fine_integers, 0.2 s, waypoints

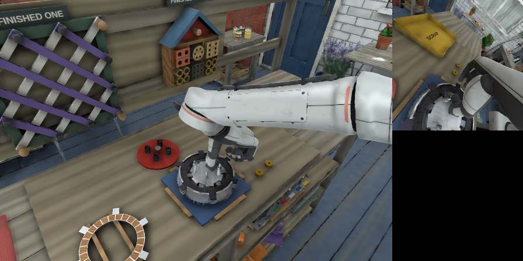R 574 -21 71, 0 3 -100, 0 -100 -3, 27, tips 23 32 155, 23 100 157, 9 62 105, -14 57 93, -30 56 84. Base. Camera 238 390 614, 59 -51 -63, -63 -77 3
57386,-2139,7095,-31128,49,-2,2729,2309,3240,15465,2341,10040,15658,909,6158,10526,-1400,5696,9347,-3032,5570,8423,0,0,0

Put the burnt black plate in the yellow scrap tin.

57398,-2148,6870,-31138,-82,46,2724,2326,3166,15496,2339,10034,15662,911,6194,10395,-1406,5708,9336,-3015,5589,8351,-23,18,-1
